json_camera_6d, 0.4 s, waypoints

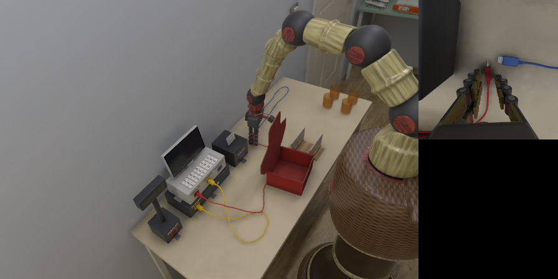R 231 0 1548, 9 70 71, 42 -67 61, 25. Base. Camera 1954, -13 -71 -69
{"arm": {"position": [0.231, 0.000, 1.548], "rotation": [-0.904, -0.244, 0.350, 0.418, -0.672, 0.611], "gripper": 0.025}, "base": [0.000, 0.000, 0.000]}

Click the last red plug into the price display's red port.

{"arm": {"position": [0.232, 0.006, 1.554], "rotation": [-0.904, -0.246, 0.349, 0.419, -0.673, 0.610], "gripper": 0.025}, "base": [0.000, 0.000, 0.000]}
